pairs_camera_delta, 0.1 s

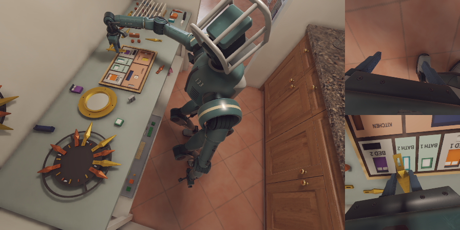R -386 -466 1099, -6 48 88, -9 87 -48, 33. L 131 527 1281, -4 49 87, -8 -87 48, 110. Base. Camera 1664, 5 -48 -88

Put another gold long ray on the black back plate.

R: position x=+0 y=+0 z=+0 rotation rx=-0.1 ry=-0.1 rz=+0.0 grip=-10 | L: position x=+0 y=+0 z=+0 | base forward=+3 left=+30 turn_left=+4.2
